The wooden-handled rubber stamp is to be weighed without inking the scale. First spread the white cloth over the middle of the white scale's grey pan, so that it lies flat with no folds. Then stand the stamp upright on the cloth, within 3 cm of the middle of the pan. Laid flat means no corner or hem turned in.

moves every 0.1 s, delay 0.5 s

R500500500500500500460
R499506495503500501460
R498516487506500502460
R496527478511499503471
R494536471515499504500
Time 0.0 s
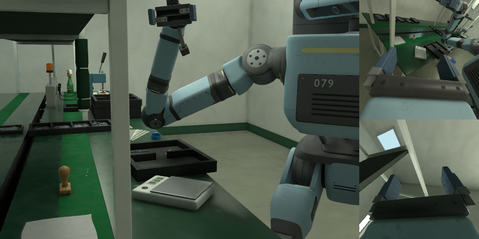C510 R494475493494507400599491493094e476557588 L587503412410507543542485590094e707559413

R494540468517499504500
R494542467518498504500
R493543467519498504500
R492543468518498504500e493493478
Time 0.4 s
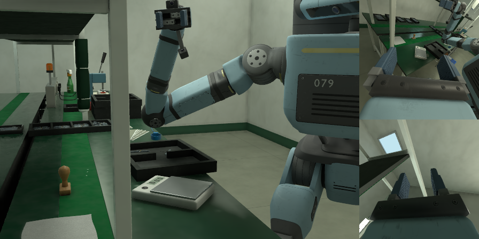C510 R494480489494513401600494493041e476556589 L587503412410507543542485590094e707559413

R489543470518497504500e496501472
R486544472519496504500
R483544475519496504500
R481544477519496504500
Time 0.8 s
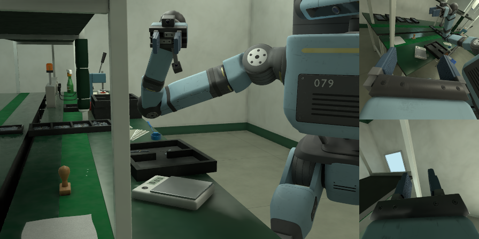C510 R491498475494538408600502495040e472547590 L587503412410507543542485590094e707559413

R478544480519495503500
R475543483519495503500
R471542486518495503500
R469541488517495502500
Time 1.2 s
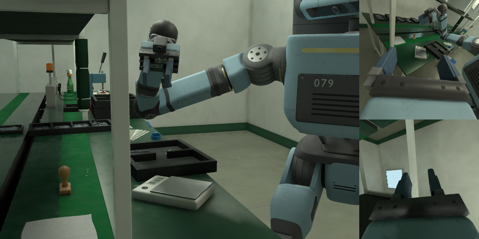C510 R486517462495562422600509501040e470546579 L587503412410507543542485590094e707559413

R468541490518495501500
R468540491519495502500
R468540491520494502500
R468540491520493501500
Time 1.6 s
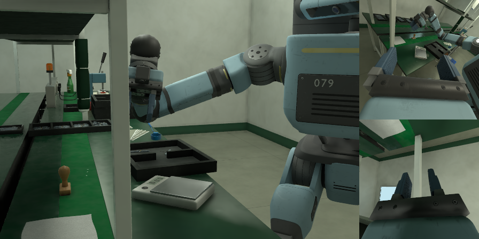C510 R476537453497582442598513512040e470547569 L587503412410507543542485590094e707559413

R470540489518494500500
R472540486515495500500
R477535486512496500500
R484526488509497500500
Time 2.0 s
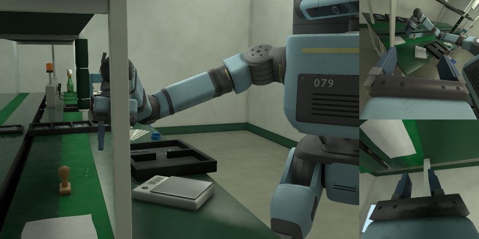C510 R462555448498594467597510524040e470547558 L587503412410507543542485590094e707559413

R491515493506498500500
R496506497
hold
hold
